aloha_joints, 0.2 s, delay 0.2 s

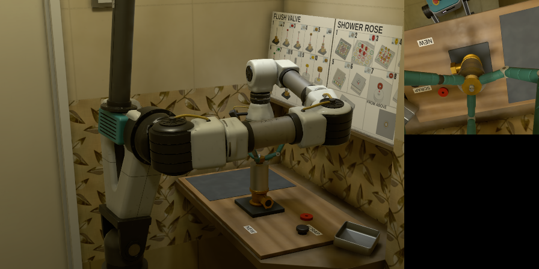R joints 98 18 -80 94 -87 100 -143, 482 59 148, 0 0 -100, 78 63 0, 26, tips 0 -19 166, 17 10 167, -17 9 167. Torso joints 269. Camera -503 -1278 727, 49 83 -27, 86 -51 -2
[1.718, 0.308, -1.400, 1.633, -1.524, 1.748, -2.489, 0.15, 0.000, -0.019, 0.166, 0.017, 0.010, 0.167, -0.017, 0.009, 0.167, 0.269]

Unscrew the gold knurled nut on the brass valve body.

[1.714, 0.307, -1.388, 1.630, -1.525, 1.760, -2.935, 0.06, 0.000, -0.012, 0.163, 0.009, 0.006, 0.163, -0.008, 0.005, 0.162, 0.269]
